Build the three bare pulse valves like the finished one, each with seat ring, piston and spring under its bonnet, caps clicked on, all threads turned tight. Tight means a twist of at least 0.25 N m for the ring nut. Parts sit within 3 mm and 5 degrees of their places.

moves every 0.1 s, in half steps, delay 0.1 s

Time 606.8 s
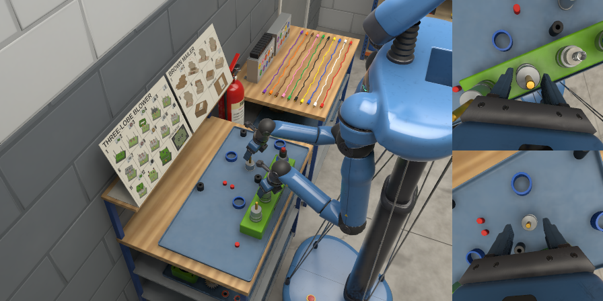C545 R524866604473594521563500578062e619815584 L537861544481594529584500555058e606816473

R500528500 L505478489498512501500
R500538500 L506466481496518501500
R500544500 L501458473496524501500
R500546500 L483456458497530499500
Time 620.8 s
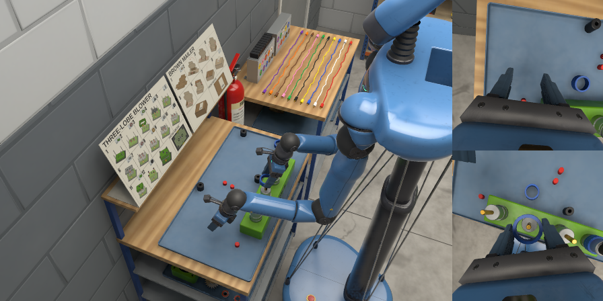C545 R536843544466594498495500600057e624816575 L483861504463591521549500587058e584817485

hold
R502518499
R502536499
R501546502
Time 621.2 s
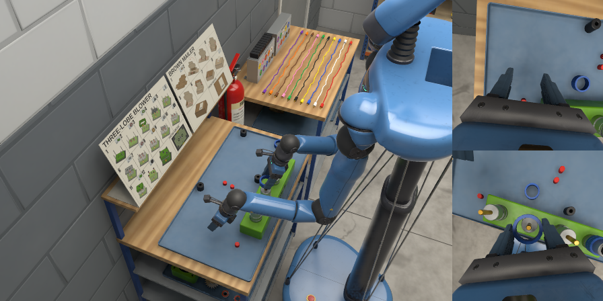C545 R536847543466594499495500600057e626816576 L483861504463591521549500587058e584817485

R501546502
R500538500
R500528500
R500528500
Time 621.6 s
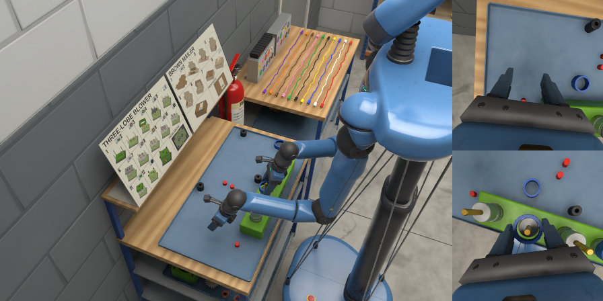C545 R536857543466594499495500600057e628817577 L483861504463591521549500587058e584817485

R500532500
R502532499
R502526499
R500518500
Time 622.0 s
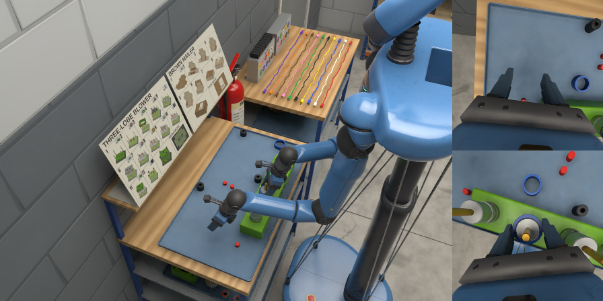C545 R536863543466594499495500600057e629817577 L483861504463591521549500587058e584817485

R500512500
hold
R501502497497498499500
hold
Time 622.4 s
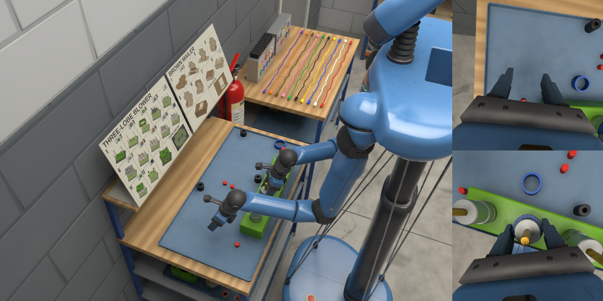C545 R536864544466594499495499600058e629817577 L483860504463591521549500587058e584817485

hold
R500502500497518499500
R500502500497538499500
R500502500498552501500
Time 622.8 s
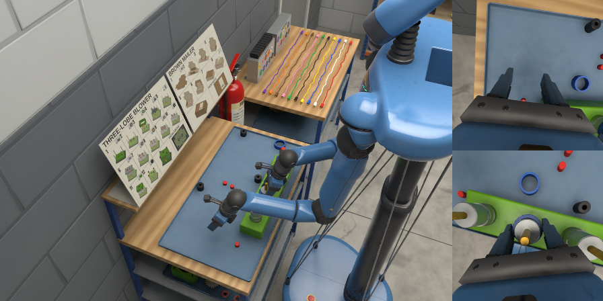C545 R536864544466594504509499600058e628817577 L483860504463591521549500587058e584817485

R502502499498562501500
R502502499497568499500
R502502499497570499500
R502502499497570499500
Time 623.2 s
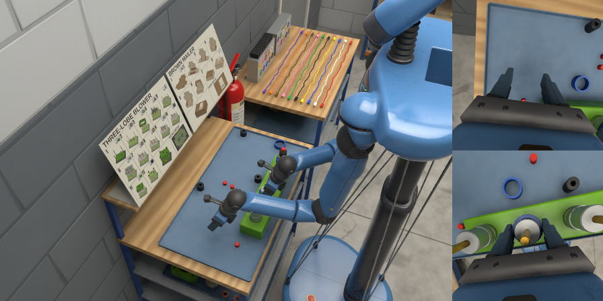C545 R537864544472594520556499583058e622815572 L483861504463591521549500587058e584817485

R502502499497570499500
R501502497498570501500
R501502497498570501500
R501502497498570501500
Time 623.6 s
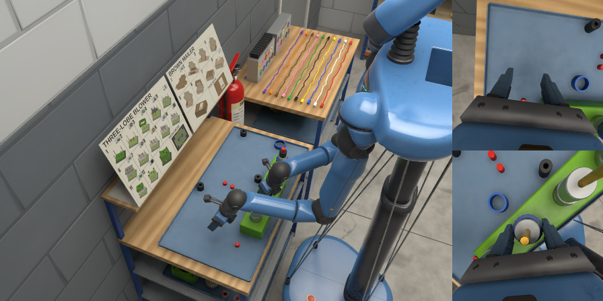C545 R537864544488594533593499537058e614813567 L483860504463591521549500587058e584817485

R501502497498568501500
R501502497498558501500
R501502497498544501500
R499502496498524501500
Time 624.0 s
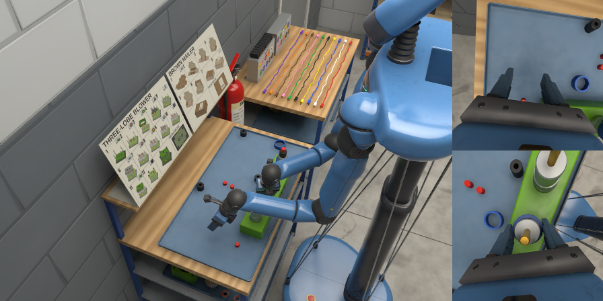C545 R537864545500594535600499500058e606809564 L483860504463591521549500587058e584817485

hold
hold
R499502496498500501512
hold
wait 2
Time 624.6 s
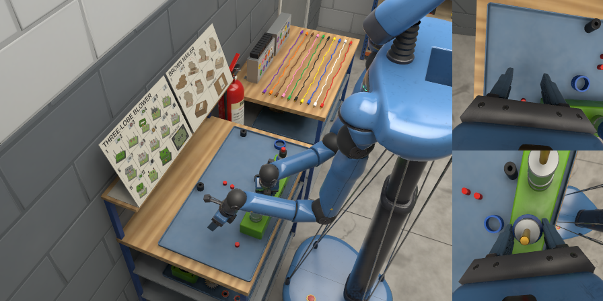C545 R537865544502594535600499497063e606809563 L483860504463591521549500587058e584817485

hold
hold
R500498500498496501500
R498498501493476500500
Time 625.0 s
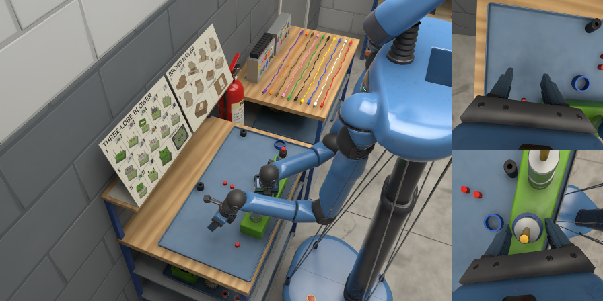C545 R537865544501594534600500498070e606809563 L483861504463591521549500587058e584817485

R498500501484452499500
R500502500478434496500
R501504497475424493500
R499504498476420487500
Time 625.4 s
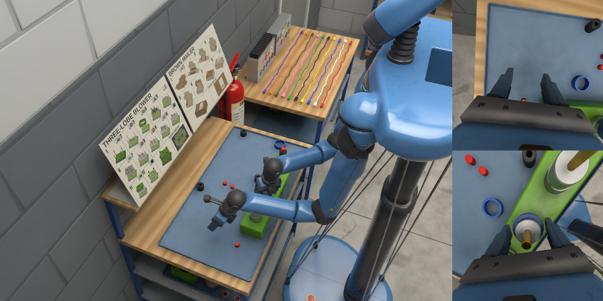C545 R537865544492598517590500544070e613813569 L483860504463591521549500587058e584817485

R499502498480418485500
R502502499484418484500
R502502499490416485500
R502502499494416492500
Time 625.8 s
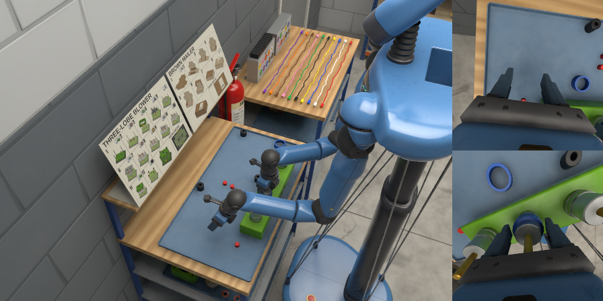C545 R537866543499600500538500592070e612813572 L483861504463591521549500587058e584817485

R502500499498418497500
R500500500500432500500
R500498500500452500500
R500500500500476500500
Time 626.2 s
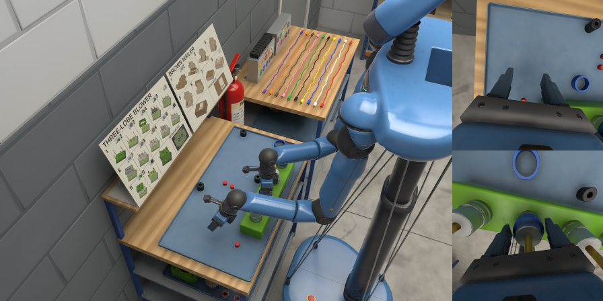C545 R537866543500600500496500600070e612813572 L483860504463591521549500587058e584817485

R500500500
hold
R500500500500500500500
hold
R500498500500500500478
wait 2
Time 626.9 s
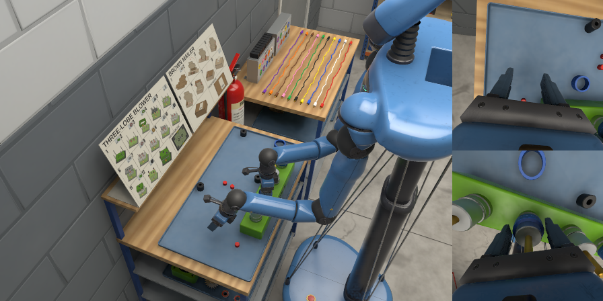C545 R537866543500600500493500600070e611813572 L483860504463591521549500587058e584817485

hold
hold
hold
R502500499500506500500
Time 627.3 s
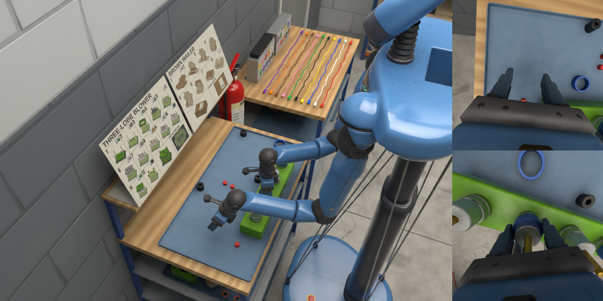C545 R537866544500600500493500600057e611813572 L483861504463591521549500587058e584817485

R502500499500540500500
R502500499500578500500
R502500499500600500500
R502500499500610500500
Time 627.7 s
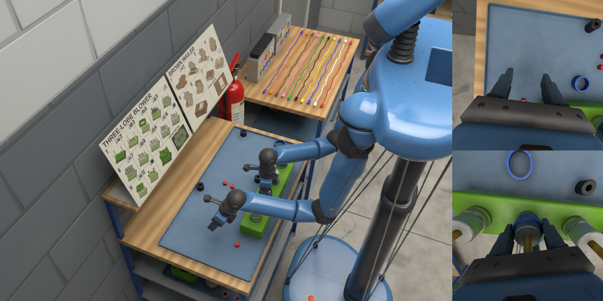C545 R537866544500600500532500595057e612813572 L483861504463591521549500587058e584817485

R501500497500614500500
R501500497500614500500
R501500497500614500500
R501500497500614500500
